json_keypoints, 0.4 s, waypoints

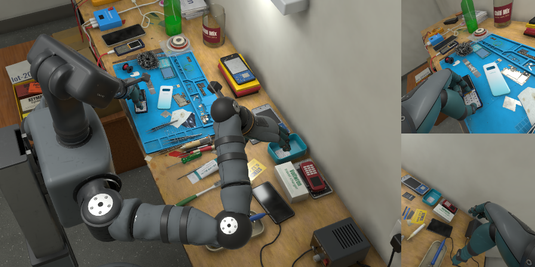R 472 -96 1071, 0 0 -100, 100 0 0, 96, tips 15 -12 123, 21 106 124, 4 106 125, -13 107 122, -28 104 102. L 308 437 796, 29 -9 -95, -25 -97 1, 16, tips 15 -25 124, 15 -69 125, 6 -43 74, -9 -40 66, -21 -39 59. Camera 28 -828 2121, 24 60 -76, 92 -38 -1
{"right": {"points": [472.4, -96.0, 1191.3, 414.0, -96.2, 1071.5, 530.0, -96.2, 1071.1], "thumb": [14.9, -12.0, 123.1], "index": [21.1, 105.6, 124.2], "middle": [3.9, 106.3, 125.3], "ring": [-12.6, 106.7, 121.6], "little": [-28.1, 104.4, 102.2]}, "left": {"points": [272.9, 447.6, 910.2, 303.3, 419.9, 796.1, 312.5, 454.9, 795.8], "thumb": [15.0, -24.7, 124.2], "index": [15.2, -68.7, 125.4], "middle": [6.2, -43.2, 73.8], "ring": [-9.5, -39.9, 65.6], "little": [-21.4, -39.0, 59.4]}}

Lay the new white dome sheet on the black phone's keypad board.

{"right": {"points": [472.2, -96.2, 1191.3, 414.0, -96.3, 1071.4, 530.0, -96.3, 1071.2]}, "left": {"points": [265.3, 469.7, 972.9, 295.8, 442.0, 858.7, 305.0, 476.7, 858.4], "thumb": [15.1, -24.7, 124.2], "index": [15.0, -68.1, 125.3], "middle": [6.1, -43.2, 73.9], "ring": [-9.6, -39.9, 65.7], "little": [-21.1, -39.4, 59.0]}}
